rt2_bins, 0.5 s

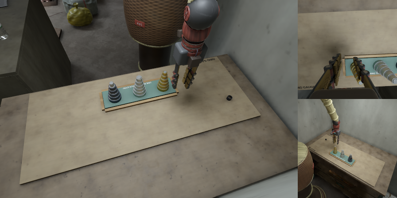R 452 349 129, 1 -1 -100, 73 -68 1, 37. Camera 887 446 635, -50 -27 -83, -51 86 3

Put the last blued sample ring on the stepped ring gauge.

0 79 207 106 128 128 128 184
